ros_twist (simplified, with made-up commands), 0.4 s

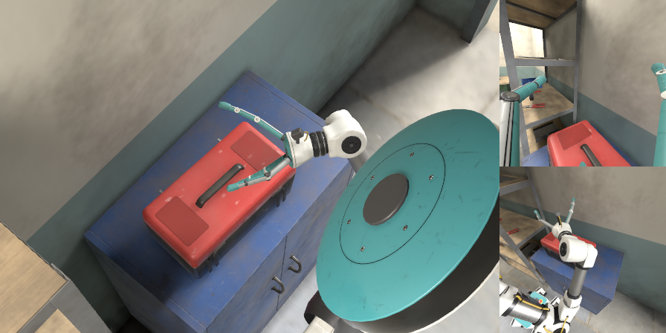R 436 -222 1306, 62 78 -8, 68 -59 -44, 175, tips 0 -89 200, 119 69 177, -119 69 177. Base. Camera -60 295 2670, 29 -36 -89, -77 -63 0

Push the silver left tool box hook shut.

twist: {linear: {x: 0.042, y: 0.064, z: -0.036}, angular: {x: 0.10, y: 0.47, z: 0.29}}
gripper: {position: 0.175}
thumb: {thumb_x: 0.000, thumb_y: 0.000, thumb_z: 0.000}
index: {index_x: 0.000, index_y: 0.000, index_z: 0.000}
middle: {middle_x: 0.000, middle_y: 0.000, middle_z: 0.000}
cmd_vel: {linear: {x: 0.000, y: 0.000}, angular: {z: 0.000}}
